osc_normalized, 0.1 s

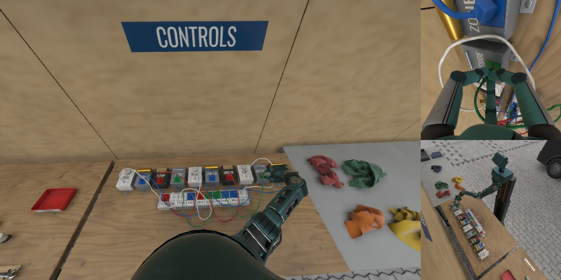R 484 -410 92, 49 22 -84, -75 60 -28, 4, tips 0 -13 152, 2 1 146, -14 8 152. Base. Camera 110 -13 827, 69 -11 -72, -16 -99 0

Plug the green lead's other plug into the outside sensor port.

[0.002, 0.001, -0.009, 0.000, 0.000, 0.000, 1.00, 0.000, 0.000, 0.000, 0.000, 0.000, 0.000, 0.000, 0.000, 0.000, 0.000, 0.000, 0.000]
